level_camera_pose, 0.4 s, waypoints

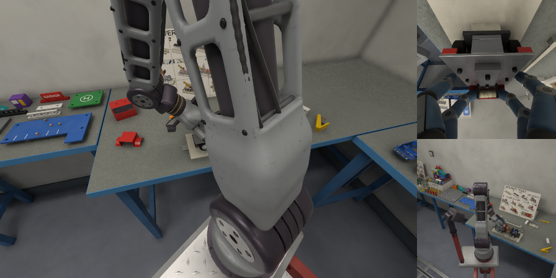R 21 394 418, 68 70 20, -27 -1 96, 104, tips 18 -61 147, 18 59 146, -18 27 148, -18 -24 147. Base. Camera 1271, 0 73 68, 100 0 0
R505598355568570520473499596104t500500500i500500500m500500500r500500500 B500500500

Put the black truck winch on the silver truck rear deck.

R505599355568570520473499596104m500491498r500510498
